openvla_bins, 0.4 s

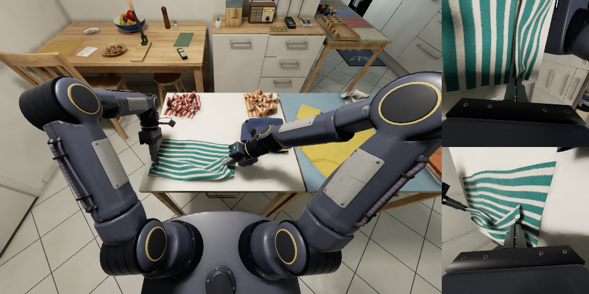R 23 66 665, -65 42 64, 76 36 54, 2. L -281 44 680, 0 95 30, 0 30 -95, 2. Base. Head 0 56. Camera 1441, 0 -56 -83

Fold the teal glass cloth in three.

140 124 116 128 128 128 0 127 126 113 139 129 129 1 128 128 128 128 128
